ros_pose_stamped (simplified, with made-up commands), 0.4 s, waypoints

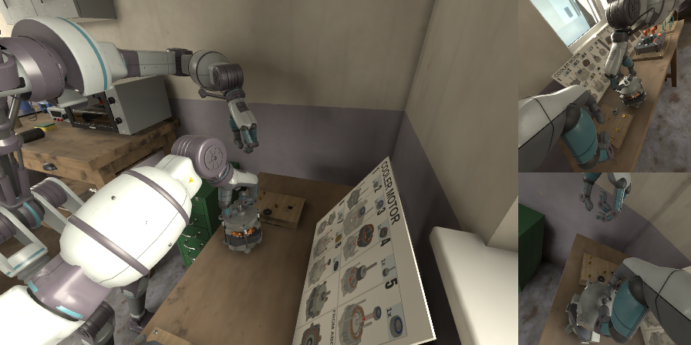R 600 116 105, 0 -3 -100, 45 89 -3, 12, tips 26 35 134, 27 78 136, 8 56 79. L 539 328 192, -1 0 -100, -76 64 1, 9, tips 24 -37 133, 26 -79 135, 8 -54 93. Base. Camera 811 -359 535, -27 82 -51, 96 28 -4
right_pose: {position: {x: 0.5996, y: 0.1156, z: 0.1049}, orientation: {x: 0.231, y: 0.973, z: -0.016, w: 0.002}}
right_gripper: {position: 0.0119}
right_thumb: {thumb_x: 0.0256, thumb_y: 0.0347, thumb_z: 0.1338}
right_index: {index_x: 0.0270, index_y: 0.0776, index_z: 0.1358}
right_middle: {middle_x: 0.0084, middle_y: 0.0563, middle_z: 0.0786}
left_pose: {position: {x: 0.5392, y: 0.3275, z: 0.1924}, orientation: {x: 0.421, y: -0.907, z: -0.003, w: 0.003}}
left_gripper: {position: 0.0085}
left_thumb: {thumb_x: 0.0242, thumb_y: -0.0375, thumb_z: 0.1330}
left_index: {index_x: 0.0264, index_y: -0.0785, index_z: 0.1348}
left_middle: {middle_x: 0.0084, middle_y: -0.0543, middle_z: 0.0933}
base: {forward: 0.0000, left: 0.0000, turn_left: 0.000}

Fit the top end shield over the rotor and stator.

right_pose: {position: {x: 0.5996, y: 0.1156, z: 0.0949}, orientation: {x: 0.235, y: 0.972, z: -0.014, w: 0.006}}
right_gripper: {position: 0.0000}
right_thumb: {thumb_x: 0.0264, thumb_y: 0.0457, thumb_z: 0.1288}
right_index: {index_x: 0.0284, index_y: 0.0671, index_z: 0.1311}
right_middle: {middle_x: 0.0084, middle_y: 0.0563, middle_z: 0.0785}
left_pose: {position: {x: 0.5387, y: 0.3277, z: 0.1927}, orientation: {x: 0.422, y: -0.907, z: -0.003, w: 0.005}}
left_gripper: {position: 0.0078}
left_thumb: {thumb_x: 0.0242, thumb_y: -0.0375, thumb_z: 0.1328}
left_index: {index_x: 0.0263, index_y: -0.0777, index_z: 0.1348}
left_middle: {middle_x: 0.0084, middle_y: -0.0543, middle_z: 0.0935}
base: {forward: 0.0005, left: -0.0004, turn_left: 0.000}
